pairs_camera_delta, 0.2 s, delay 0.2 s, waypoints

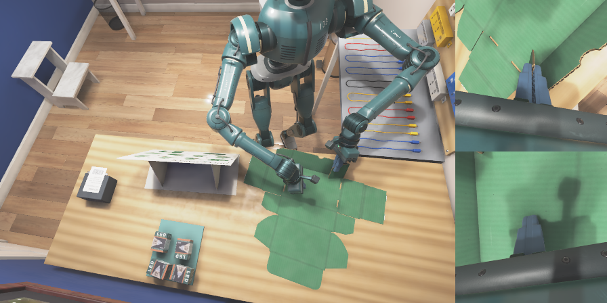R 314 144 1018, 52 39 76, -12 91 -39, 0. L 438 66 981, -6 79 61, -14 -61 78, 2. Base. Camera 1035, -11 -40 -91

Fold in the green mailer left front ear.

R: position x=+1 y=+2 z=+9 rotation rx=+0.7 ry=-0.4 rz=+0.0 | L: position x=+21 y=+23 z=-24 rotation rx=+2.3 ry=-35.3 rz=-25.6 grip=-1 | base forward=+0 left=+0 turn_left=+0.0
